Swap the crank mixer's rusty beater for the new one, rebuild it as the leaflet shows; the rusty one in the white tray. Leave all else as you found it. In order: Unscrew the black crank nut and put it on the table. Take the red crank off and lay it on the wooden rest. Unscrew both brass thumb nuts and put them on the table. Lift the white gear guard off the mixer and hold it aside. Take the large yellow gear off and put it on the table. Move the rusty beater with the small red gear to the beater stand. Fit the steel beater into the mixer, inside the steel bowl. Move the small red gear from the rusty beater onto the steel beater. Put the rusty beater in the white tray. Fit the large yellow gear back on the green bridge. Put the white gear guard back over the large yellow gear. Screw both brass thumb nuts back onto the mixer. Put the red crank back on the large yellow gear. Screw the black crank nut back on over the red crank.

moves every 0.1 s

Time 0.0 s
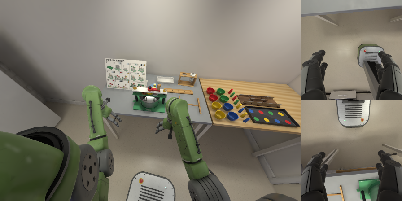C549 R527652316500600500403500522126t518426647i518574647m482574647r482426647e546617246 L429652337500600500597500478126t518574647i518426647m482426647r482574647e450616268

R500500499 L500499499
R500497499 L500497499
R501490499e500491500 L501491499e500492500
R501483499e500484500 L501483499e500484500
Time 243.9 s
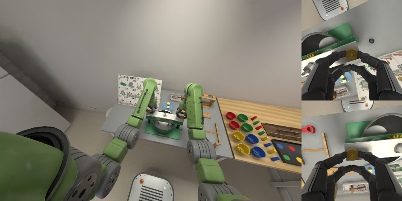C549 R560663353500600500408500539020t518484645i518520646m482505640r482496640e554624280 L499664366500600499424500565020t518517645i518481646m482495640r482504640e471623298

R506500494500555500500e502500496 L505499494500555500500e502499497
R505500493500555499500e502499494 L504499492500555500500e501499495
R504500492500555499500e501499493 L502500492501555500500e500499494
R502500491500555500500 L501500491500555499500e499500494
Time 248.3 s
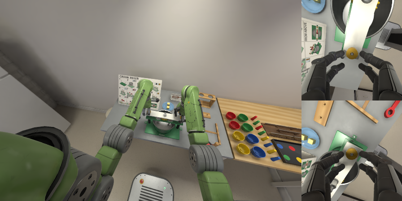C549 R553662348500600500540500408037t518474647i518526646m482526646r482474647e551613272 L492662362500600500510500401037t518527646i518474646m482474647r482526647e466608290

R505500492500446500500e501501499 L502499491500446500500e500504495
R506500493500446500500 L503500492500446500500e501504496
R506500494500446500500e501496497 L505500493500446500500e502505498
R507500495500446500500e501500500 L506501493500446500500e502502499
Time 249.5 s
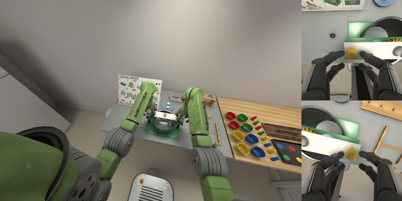C549 R558663345500600500600500505037t518474647i518526646m482526646r482474647e553613268 L495663358500600500597500474037t518526646i518474646m482474647r482526647e467611287

R500499499500502500500t500509500i500492501m500492501r500509500 L500499499500502500500t500492500i500507500m500509500r500491500
R499499499500504500500t500512500i500489500m500489500r500513500 L500499499500504500500t500489500i500511500m500512500r500488500
R499499499500504500500t500503499i500497499m500497499r500503499 L499499499500504500500t500489500i500511500m500510500r500493500
R500499499500504500500t500504497i500493497m500495497r500505497 L499499499500504500500t500501500i500499500r500494500
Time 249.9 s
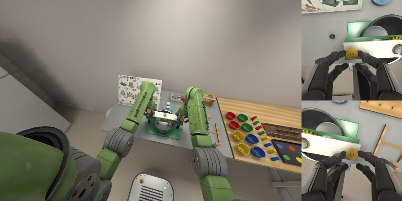C549 R557663345500600500600500500027t518479647i518522647m482519646r482483646e552613269 L495663358500600500595500470025t518520648i518479648m482485647r482516647e467611287

R500500499500504500500t500510495i500484493m500488494r500511494 L499500499500504500500t500495498i500506498m500504498r500495498
R499499499500507500500t500516494i500478491m500481492r500519492 L498500500500507500500t500489495i500515494m500511494r500487494
R496499500500525500500t500516494m500485494r500515494e499496501 L496500501500525500500t500482493i500523490m500518490r500481490
R493499501501544500500t500518493i500478491m500490496r500510496e498499502 L494499503500544500500t500482493i500523491m500517492r500483492e500504503
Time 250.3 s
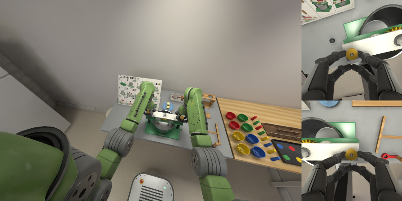C549 R556663345500600500596500472023t518480646i518520646m482506641r482494641e552612269 L494663359500600500583500444023t519519646i518481646m482494642r482506642e467612287

R492498502501552500500m500492497 L494499504500552500500t500482493i500523491
R493498504500554500500t500517494 L494499506500554500500
R494499506500555500500 L496499507500554500500
R496499506500554499500 L498499507501554500500
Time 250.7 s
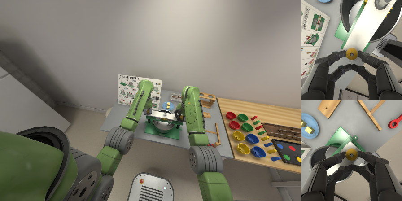C549 R553663347500600500545500411023t518481646i518520646m482506641r482494641e551615271 L492663362500600500516500401022t519519647i518481646m482494642r482506642e467614290

R498498506500554500500 L500499507501554500500
R499499507500554500500 L501499507500554500500
R501499507500554500500 L503499507500554500500
R502499506500554500500 L504499506500553500500
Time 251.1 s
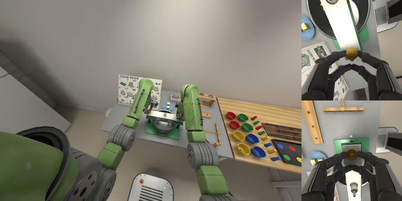C549 R553663351500600500465500406023t518481646i518520646m482506641r482494641e551618275 L493663365500600500438500421022t519519647i518481646m482494642r482506642e468616293

R504499506500554500500 L506499505500553500500
R505499505500554499500 L507499504500554500500
R506499503500554499500 L508499502501555500500
R507499502500554500500 L508499500501554500500
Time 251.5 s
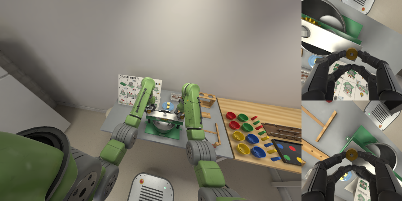C549 R556663353500600500408500462023t518481646i518520646m482506641r482494641e552622279 L496663367500600500400500492022t519519647i518481646m482494642r482506642e470619296

R508499500500554500500 L508499498500554500500
R508499499500554500500e504502504 L508499497500554500500
R508499497500554500500e504500501 L507499495500554500500e503504503
R507499495500554500500e503498498 L506499493500553500500e503501500
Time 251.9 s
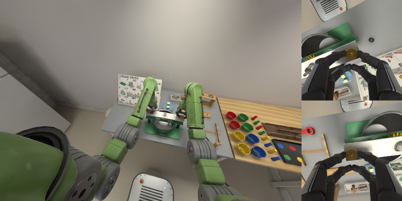C549 R559663353500600500409500542023t518481646i518520646m482506641r482494641e553623279 L499662366500600500426500568022t519519647i518480646m482494642r482506642e471621297

R506499494500554500500i499477491e503499498 L505499492500554500500e502501498
R505499493500554500500e502500497 L504499491500554500500e501501497
R504499492500554500500t501517493i499477491e502500497 L502499491500554500500e500500496
R503499491500554500500i499477491e501498494 L501499491500554500500e499499495
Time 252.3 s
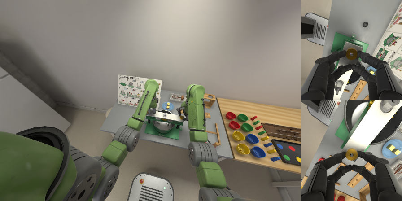C549 R561664351500600500460500592023t518481646i518520646m482506641r482494641e554624277 L501663363500600500489500599022t519519647i518480646m482494642r482506642e471622295

R501499491500554500500i499477491e500498493 L499499490500554500500e498499494
R499499491500554500500i499477491e500500494 L497499491500554500500e497500494
R497499491500554500500i499477491e499504496 L495499492500554500500e497504495
R496499492500554500500i499477491e499508497 L494499493500554500500
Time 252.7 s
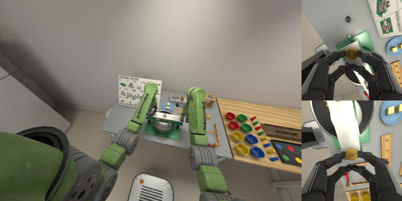C549 R561665347500600500549500587023t518481646i518520646m482506641r482494641e554625274 L499665359500600500573500568022t519519647i518481646m482494642r482506642e470624292

R494499493500554500500i499477491e498508497 L493499494500554500500
R494498494500550500500i499477491 L492499496500550500500i501523490
R496498496500531500500i498477491 L495499497500531500500
R499499498500511500500i498477491 L498499498500511500500i501523490
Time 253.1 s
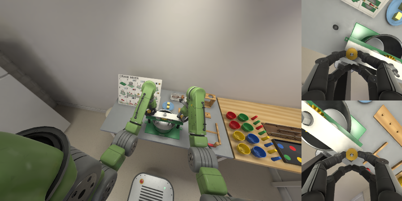C549 R560662345499600500588501547023t518481646i518520646m482506641r482494641e553626273 L497662358500600500598500518022t519519647i518481646m482494642r482506642e469626291

R500499499i498477491 L499499499i501523490
Ri498477491 Li501523490
Rt500513495i499483494m500494498r500506498 Lt499487495i501518493m500509496r500491496
R500499499500498500500t500504498i500494498m500498499r500502499 L500499499500498500500t500495499i500506499m500503499r500497499
R500499499500497500500t500499500i500501500m500501500r500499500 L500499499500497500500t500501500i500499500m500499500r500501500
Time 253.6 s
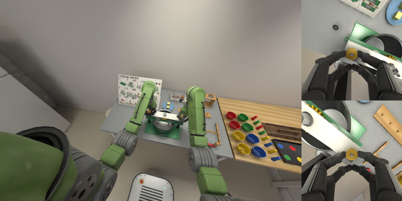C549 R560663345499600500588501547024t518480646i518520646m482506642r482494642e553626273 L497662358500600500599500517023t519519647i518480646m482494643r482506643e469626291

R500498499500496500500t500499500i500501500m500501500r500499500 L500499499500496500500t500501500i500499500m500499500r500501500
R500498499500496500500t500499500i500501500m500502500r500498500 L500499499500496500500t500502500i500499500m500498500r500502500
R501499499500496500500t500498500i500502500m500502500r500498500 L500499499500496500500i500498500m500498500r500502500
R501499500500493500500t500495500i500505500m500508501r500492501 L501498499500492500500t500505500i500494500m500492501r500508501
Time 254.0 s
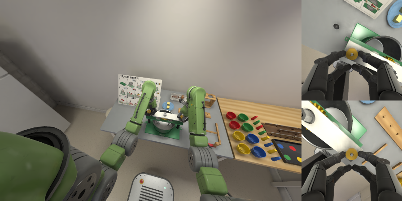C549 R560662345499600500586501552029t518478647i518523647m482508642r482492642e554626273 L497662358500600500597500523028t519522647i518478647m482492643r482508643e469626291

R502498502500475500500t500493500i500506500m500513503r500487503 L503498500500475500500t500507499i500493499m500486502r500514502
R504498504501456500500t500496500i500503500m500514504r500486504 L506499502500456500500t500505499i500496500m500485503r500515503
R505499505501448500500t500499500m500511503r500489503 L507499504500448500500t500501499i500499500m500489502r500511502
R504499506500446500500t500501500i500499500m500507502r500493502 L506499505500447500500t500499500r500507501
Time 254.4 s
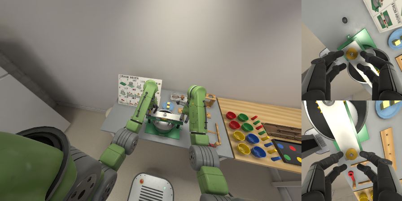C549 R562662347500600500545500589039t518472647i518527647m482522645r482478645e554623274 L500662360500600499570500572039t519528646i518473647m482477646r482523646e470622292

R501499507500446500500r500496501 L504499506500446500500i500501500m500497501
R499499507500446500500 L502499506500446500500m500498501r500502501
R498499506500446500500 L500499507501446500500
R497499506501446500500r500499500e499487504 L498499507500446500500m500499500e501495503
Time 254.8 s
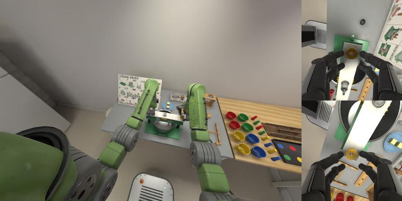C549 R562662351500600499464501593038t518473647i518527647m482526646r482474646e554618276 L501662363500600500495500600038t519527646i518473647m482474647r482526647e471617294

R495499506501446500500 L497499506500446500500
R493499504500447500500 L496499506500446500500
R493499503500447500500 L494500505500447500500
R492499502501446500500 L493499504500446500500
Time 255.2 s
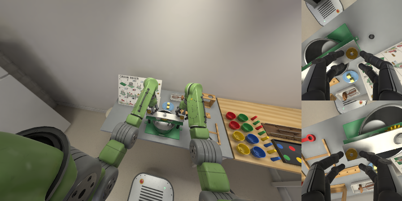C549 R559663353500600499407500537038t518473647i518527647m482526646r482474646e553614278 L499663366500600500423500564038t519527646i518473647m482474646r482526647e471614296

R491500499501446500500 L492499502500446500500
R491499497500446500500 L491499500500446500500
R492499496500446500500 L491499498500447500500
R493499495500446500500 L492499497500446500500
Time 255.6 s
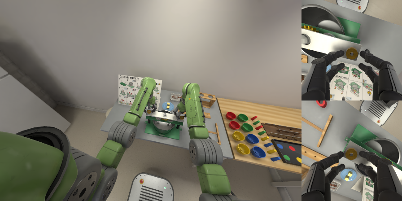C549 R556663353500600500410500457038t518473647i518527647m482526646r482474646e552611276 L496663367500600500401500487038t519527646i518473647m482474646r482526647e469610295

R494499494500446500500 L493499496500446500500
R495499493500447500500 L493499495500446500500
R496500491500447500500e499498497 L494500493500446500500e497498495
R498499491500446500500e499502498 L495499492500447500500e498503494
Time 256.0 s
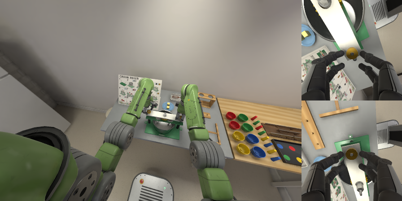C549 R553663350500600500470500405038t518473647i518527647m482526646r482474646e551609274 L493663365501600500443500418038t519527646i518473647m482474646r482526647e467607292

R500499491500446500500 L497499491500447500500e498504494
R501499490501446500500e500496497 L499499491500446500500e499505495
R503500491500446500500e501501493 L500500490500446500500e500507495
R505500491500446500500e502504495 L502500490500446500500e500506496
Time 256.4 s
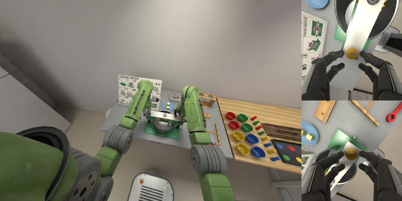C549 R554663347500600500550500413038t518473647i518527647m482526646r482474646e551609270 L492663362500600500521500402038t519527646i518473647m482474646r482526647e466610289

R506499493500446500500e502503496 L504499492500446500500e501503497
R506500495500446500500e502503498 L505500493500446500500e502502498
R507501496500446500500e503501500 L506501494500446500500e502502499
R507501497500450500500e503500500 L506500495500449500500e502499500
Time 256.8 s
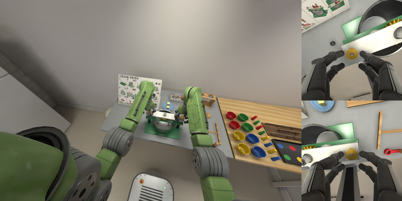C549 R556662345500600500597500477038t518473647i518527647m482526646r482474646e552610268 L494662359500600500586501448038t519527646i518473647m482474646r482526647e467610287

R505500498500469500500e502500501 L504500497500469500500
R502500498500489500500e501501502 L502500498500490500500
hold
R499499499
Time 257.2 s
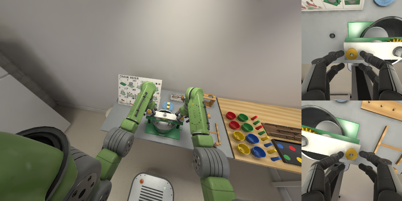C549 R558663345500600500600500505038t518473647i518527647m482526646r482474646e552610268 L495663358499600500597501474038t519527646i518473647m482474646r482526647e467610287

L499499499
hold
R500499499500501500500t500506500i500494500m500495500r500505500 Lt500495500i500506500m500505500r500494500
R500499499500503500500t500512500i500489500m500489500r500511500 L499499499500502500500t500489500i500511500m500511500r500488500
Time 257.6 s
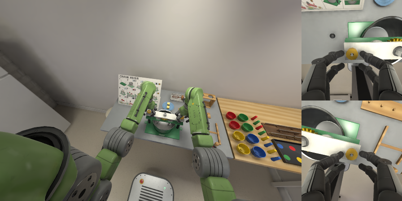C549 R558663345500600500600500505035t518474647i518526647m482525646r482474646e552610268 L495663358500600500597501474036t519526646i518474647m482474646r482526647e467610287

R499500499500504500500t500512500i500488500m500489500r500512500 L499499499500504500500t500488500i500512500m500512500r500488500
R499500499500504500500t500501499i500498499m500499499r500501499 L499499499500504500500t500499500i500502500m500502500r500497499
R499500499500504500500t500506497i500490496m500494497r500506497 L499500499500504500500t500495497i500510496m500506497r500493496
R500500499500504500500t500512494i500482492m500487494r500513494 L499500499500504500500t500488494i500519491m500513493r500486492
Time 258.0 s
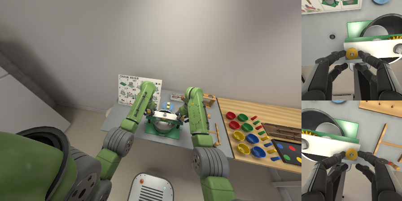C549 R557663345500600500600500499025t518479647i518521647m482517645r482483645e552610268 L495663359500600500595500468026t519521647i518479647m482483646r482516646e467610287

R498499499500515500500i500481492m500486494r500514494 L498500500500515500500t500484493i500522490m500518491r500482491
R494499500500536500500t500507497i500489496m500498499r500502499 L495499502500535500500t500485494m500513494r500488494
R492499502500549500500t501505498i500493497m500506502r500494502 L494499503500549500500t500483494i500523491m500509497r500491497
R493499503500553500500t501506498i500491497m500505502r500495502 L494499505500554500500
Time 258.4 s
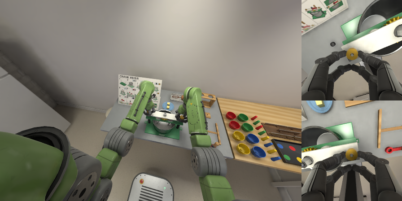C549 R555663345500600500589500454024t518480646i518520646m482509642r482491642e552613269 L493663360499600500570500429023t519520646i518480646m482493641r482505641e467612288

R494499504500554500500t500508497i500488496m500500501r500499500 L496499506500555499500
R495499506500554499500t500510496i500486495m500496498r500504498 L497499507500554500500
R496499507500554499500t500512496i500484494m500493497r500507497 L499499507501554500500
R498499507501554500500t500513495i500481493m500493496r500508497 L500499507501554500500
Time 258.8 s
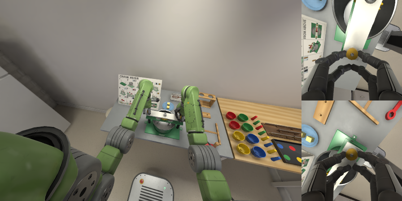C549 R553663348500600499526499403024t518480646i518520646m482508642r482492642e551617273 L492663363500600500495500400023t519520646i518481646m482493642r482505642e467615291

R500498507501554500500t500514495i500479492m500493497r500507497 L502499507500554500500
R502498507500555500500 L504499506500554500500
R503499506500555500500t500517494i500477491m500492497r500508497 L505499505500554500500
R505499505500554500500 L506499504500554500500
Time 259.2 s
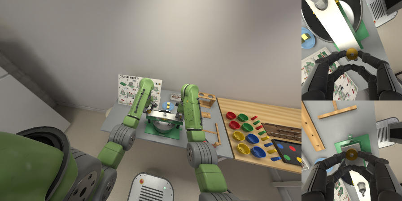C549 R554663351500600500446500416023t518481646i518519646m482506641r482494641e551620277 L494663366500600500424500436023t519520646i518481646m482493642r482505642e468617295

R506499504500554500500 L507499502500554500500
R507499503500554499500 L508499501500554500500
R507499501500554499500 L508499499501554500500
R508499500500554500500 L508499497501554499500
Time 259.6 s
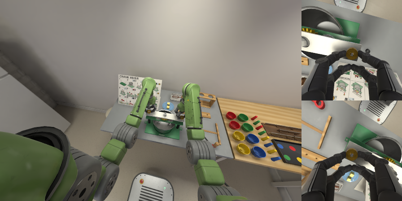C549 R557663353500600500402500482023t518481646i518520646m482506641r482494641e552623279 L497663367500600500401500512023t519520646i518481646m482493642r482505642e470620297

R508499498500554500500e504500501 L507499496500554500500e504509504
R507499496500554500500e503497499 L506499495500554500500e504506502
R507499495500554500500e503499498 L505499493500554500500e503501499
R506499494500554500500e503500497 L504499492500554500500e502501497
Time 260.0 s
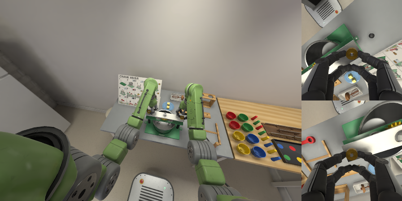C549 R560663353500600500420500560023t518481646i518520646m482506641r482494641e554624279 L500663365500600500442500581023t519519646i518480646m482493642r482505642e471622296

R505499492500554500500e502499495 L503499491500554500500e501500496
R503499491500554500500e501498494 L501499491500554500500t499484494i501524490e500498494
R502499491500554500500e500500494 L499499491500554500500e499499494
R500499491500554500500e500501494 L498499491500554500500t499487495i501521492m500506498r500495498e498500494
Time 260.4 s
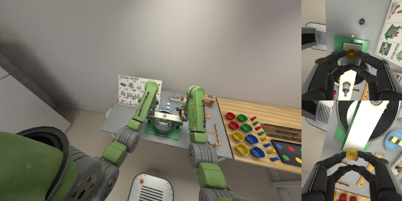C549 R562665349500600500489500599023t518481646i518520646m482506641r482494641e554625276 L501665362500600500520500598023t518519646i518480646m482493642r482505642e471624294

R498499491500554500500e499500494 L496499492500554500500t500485494i501523490m500508496r500493496e498503495
R497499491500554500500 L495499492500554500500t500484494i501524490m500509496r500492496
R495499492500554500500 L494499494500554500500i501524490
R494499493500554500500 L492499495500555500500i501524490
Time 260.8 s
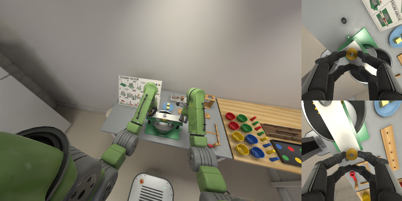C549 R561666346500600500566500575023t518481646i518520646m482506641r482494641e554628273 L499666359500600500585500552023t518519646i518480646m482493642r482505642e470627291

R495499495500542500500 L494499496500542500500
R498499497500520500500 L497499498500520500500
Rt501513495i500480492m500495498r500504498 Lt500486495i501521492m500506497r500495498
R500499499t501512496i500482494m500498500r500502500 Lt500491497i501514495m500499500r500501501
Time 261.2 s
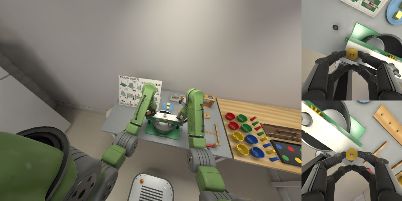C549 R560666345500600500589500545023t518481646i518520646m482506641r482494641e554630273 L497666358500600500599500516023t518520647i518480646m482493642r482505642e470629291

R500499499500500500500t500513495i499480492m500495498r500504498 Lt500493497i501511496m500497501r500503501
Rt500515494i500477491m500493497r500507497 Lr500503501
R500499499500499500500t500508497i500488496m500496498r500504498 L500499499500499500500t500496499i500506498m500500501r500501500
R500499499500497500500t501500500i500500501m500501500r500500501 L500499499500498500500t500499500i500501500m500502499r500498499
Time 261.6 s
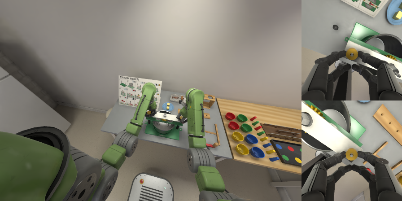C549 R560666345500600500589500546023t518481647i518520646m482506642r482494642e553630273 L497666358500600500599500517024t518520646i518480647m482491643r482508643e469629291

R500499499500496500500t500499500i500501500r500499500 L500499499500496500500t500501500i500499500m500501499r500499499
R500499499500496500500t500499500i500502500m500502500r500498500 L500499499500496500500t500501500i500499500m500499499r500501500
R501499499500496500500t500498500i500502499m500502500r500497500 L500499499500496500500t500502500i500498500m500498500r500502500
R501498499500496500500t500497500i500502500m500503500r500497500 L500499499501496500500t500503500i500498500m500497501r500503501
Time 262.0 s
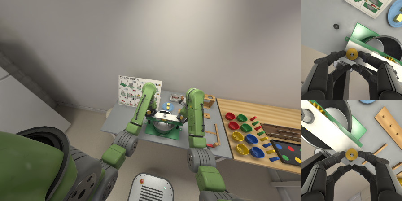C549 R560666345500600500586500551028t519478647i518522647m482508642r482492642e553630273 L497666358500600500597500522028t518522647i518478647m482491642r482508642e469629291

R502498501500485500500t500494500i500506500m500512503r500488503 L502498499501485500500t500506500i500495500m500488503r500513503
R504498503500465500500t500496499i500504500m500514503r500486503 L505498501500464500500t500504500i500496500m500486503r500515503
R504498504500451500500t500498500m500513503r500487503 L506499503500451500500t500502500m500487503r500514503
R504499506500447500500m500508502r500492502 L506499504500447500500
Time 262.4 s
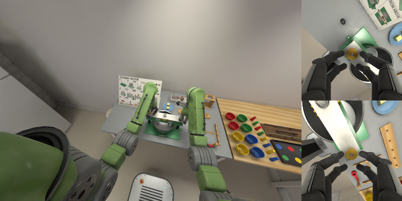C549 R561665347500600499554501584037t519473646i518526646m482521645r482479645e554627274 L499666359500600500577500564037t518527647i518474647m482478645r482521645e470626292

R502500507500446500500m500505501r500495501 L505499505500446500500m500496501r500505501
R500499507501446500500m500503501r500497501 L503499507500446500500
R499499507501446500500 L501499507500446500500
R498499506500446500500 L500498507501446500500m500499500
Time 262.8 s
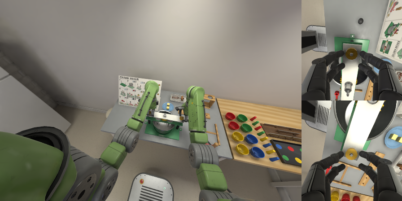C549 R562666350500600500474500597037t519474647i518526646m482526646r482474646e554623276 L501666362500600499505501600038t518527647i518473647m482475646r482526646e471621294

R496498506500446500500 L498499507501446500500m500499500e500493506
R494498505500446500500 L496499506500446500500
R493499504500446500500 L495499505500446500500
R492500502501446500500 L494500504501446500500
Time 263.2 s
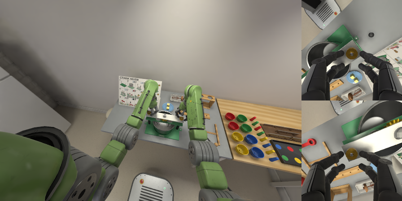C549 R560666353500600499412500547037t519474647i518527646m482526646r482474647e553620278 L500666366500600499430500571038t518527647i518473647m482474646r482526646e471617295

R492499500501446500500 L493499503501446500500
R491499498500447500500 L491499501500447500500
R492499497500447500500 L491499499500447500500
R492499496500446500500 L492499498500446500500
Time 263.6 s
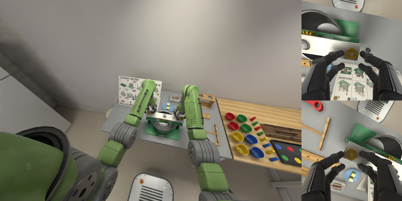C549 R556666353500600500406500467037t519474647i518527646m482526646r482474647e552617277 L496666367500600500400500497038t518527647i518473647m482474646r482526646e469613295

R493499495500446500500 L492499497500446500500
R494499493500446500500e499497499 L492500495500446500500e496496496
R496500491500446500500 L494499494501446500500
R497499491500446500500 L495499492500446500500
